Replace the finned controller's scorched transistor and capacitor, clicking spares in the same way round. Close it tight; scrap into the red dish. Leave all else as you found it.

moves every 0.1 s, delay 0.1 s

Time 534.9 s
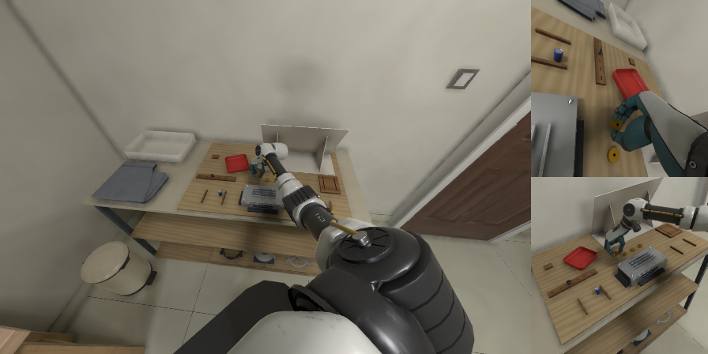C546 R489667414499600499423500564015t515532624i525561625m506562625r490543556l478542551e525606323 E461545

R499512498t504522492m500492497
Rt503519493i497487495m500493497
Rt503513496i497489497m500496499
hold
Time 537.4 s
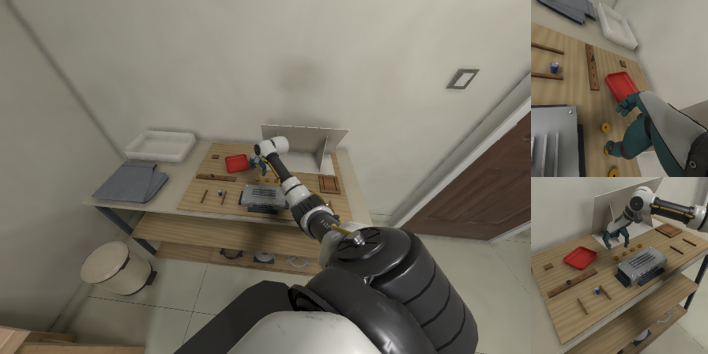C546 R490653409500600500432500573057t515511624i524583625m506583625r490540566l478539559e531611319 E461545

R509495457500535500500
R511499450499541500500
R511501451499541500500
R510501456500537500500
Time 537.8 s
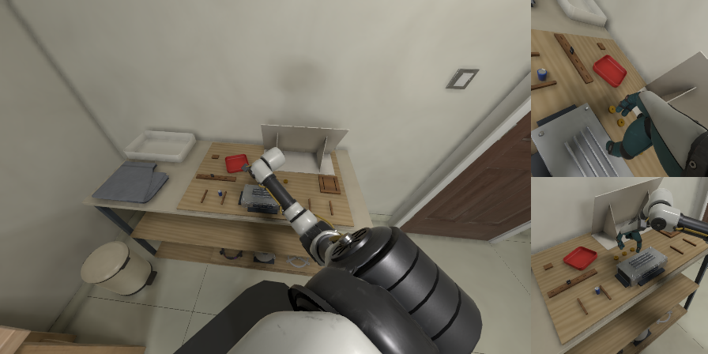C546 R494651393500600500475500597057t515511624i524583625m506583625r490540566l478539559e537622303 E461545

R508501466500528500500
R506502476499520499500
R503501487499511499500
R500500495
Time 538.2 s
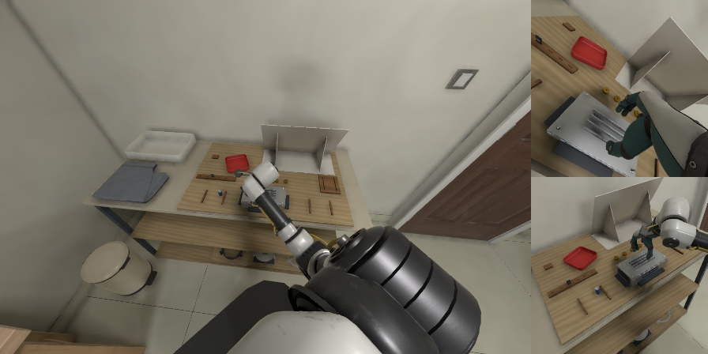C546 R497652381499600500510500599057t515511624i524583625m506583625r490540566l478539559e534629291 E461545

hold
hold
hold
hold
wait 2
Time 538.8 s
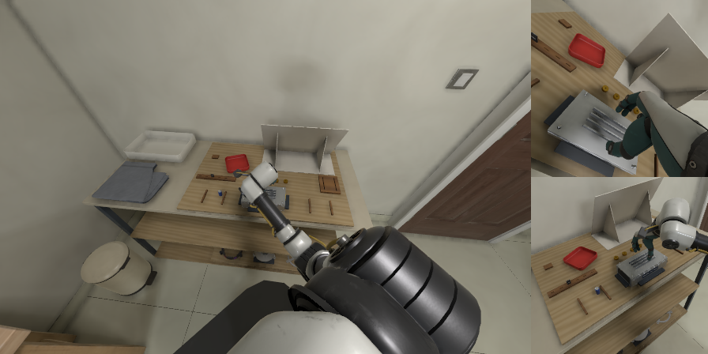C546 R497652380500600500512500599057t515511624i524583625m506583625r490540566l478539559e533629290 E461545

hold
R499499499
hold
hold
R499498500
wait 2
R499507497
R499514496
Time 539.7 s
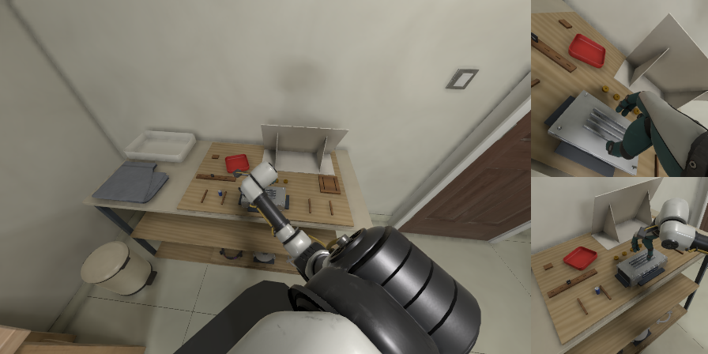C546 R497652381500600500512500599057t515511624i524583625m506583625r490540566l478539559e533629290 E461545

R499517496
R499514498
R499508498
hold
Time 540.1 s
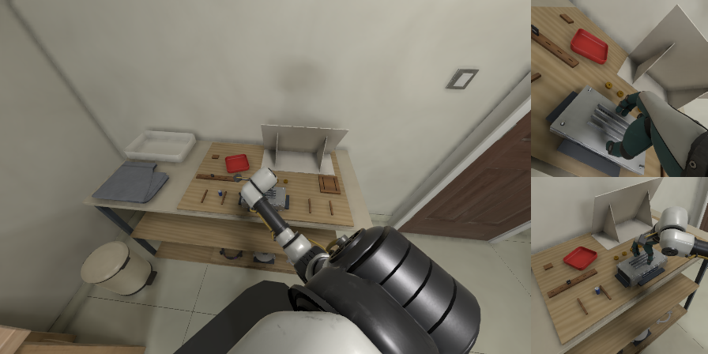C546 R497658380500600500512500599057t515511624i524583625m506583625r490540566l478539559e533630288 E461545

hold
Rt500507500i500494500m500494500
Rt500513500i500488500m500488500
Ri500488500m500488500
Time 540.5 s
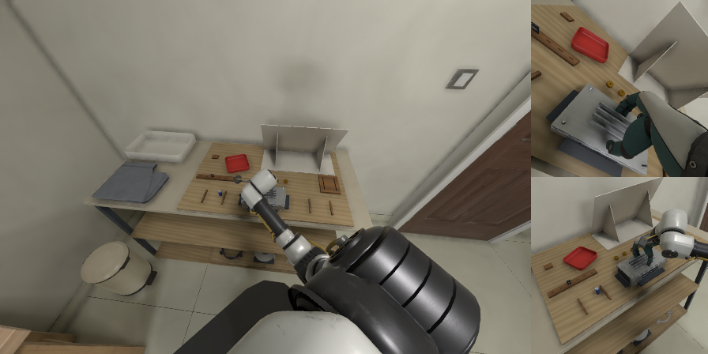C546 R497659380500600500512500599050t515514624i524580625m506580625r490540566l478539559e533631287 E461545

Rt501502500i500499500m500500499
R500499498t501513498i499495499m500495498r500501498l500501498
Rt503529492i498487497m500488496r500500497l501500497
Rt504536486i498481495m499483494r500500497l501501497
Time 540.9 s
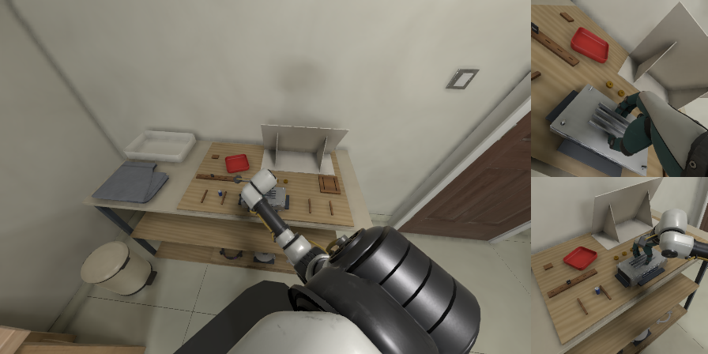C546 R497659380500600500512500599040t515522624i524577626m506577625r490540564l479539558e533631287 E461545

Rt503534487m499482494r500500497l501501498
Rt504538485i498475494m499477493r500500497l501500498
Ri498476494r500500497l500500498
Rr500500497l500500498
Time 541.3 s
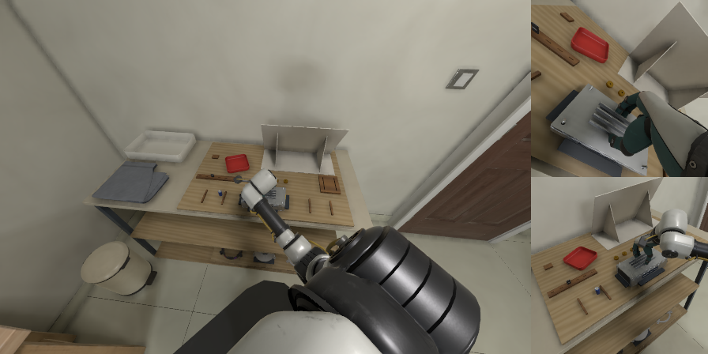C546 R497659380500600500512500599039t515522624i524576625m506576625r490540561l479540555e533631287 E461545

Rl500500498
R500496498t504537486i498478495m500480494r500501497l500501498
R500492498
R500488499t503535487i498479495l500501499
